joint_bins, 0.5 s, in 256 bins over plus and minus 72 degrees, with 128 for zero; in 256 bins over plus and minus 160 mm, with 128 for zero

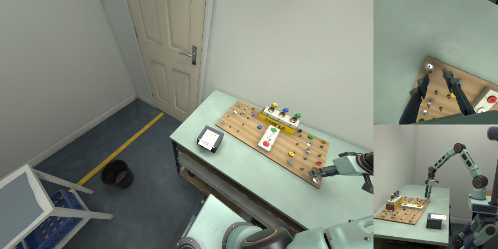R joints 34 38 10 101 1 38 -62, 508 -206 66, 10 7 -99, -57 82 0, 44. Torso joints 332. Base. Camera -20 181 672, 50 38 -78, 61 -80 0

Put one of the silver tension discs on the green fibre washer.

133 131 128 127 130 126 125 81 128 128 128 128
